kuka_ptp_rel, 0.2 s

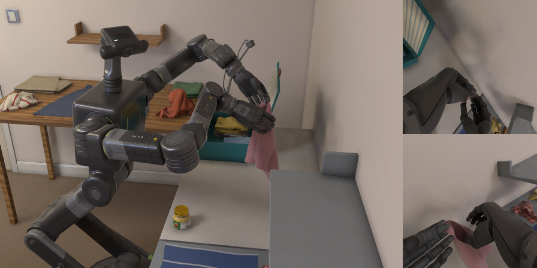R joints 101 19 -79 106 38 -86 142, 562 56 336, 50 64 -58, 79 -62 0, 32, tips 15 23 124, 21 70 125, 4 70 125, -13 71 121, -28 73 109. L joints 128 46 -99 110 80 -63 164, 551 101 391, 52 -78 -35, -49 -61 62, 0, tips 13 -48 124, 22 -51 126, 4 -52 128, -12 -47 122, -27 -49 109. Torso joints 243. Base. Camera 644 -1337 951, -20 88 -44, 98 22 0

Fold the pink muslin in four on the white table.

R: PTP_REL {A1 -0.86, A2 -0.40, A3 -0.46, A4 -1.44, A5 -1.01, A6 1.25, A7 -0.35}
R: GRIP(31.7)
